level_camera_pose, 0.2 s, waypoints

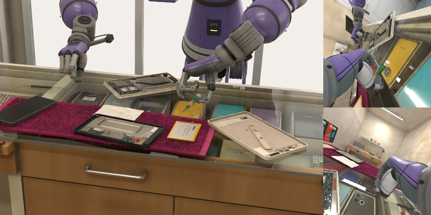R -225 506 1347, 4 82 -57, -22 -55 -81, 0, tips 17 40 106, 19 53 108, 7 44 71, -10 41 63. L 90 531 1286, -23 90 -38, 92 7 -40, 13, tips 18 -27 107, 18 -67 108, 6 -44 74, -10 -40 66. Camera 538, 1 39 92, 100 -2 0
R444627587504582443478445419000t500500500i500500500m500500500r500500500 L523633572477590462592507460013t500500500i500500500m500500500r500500500

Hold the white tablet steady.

Rr500499501 L523631572477590462592507460013
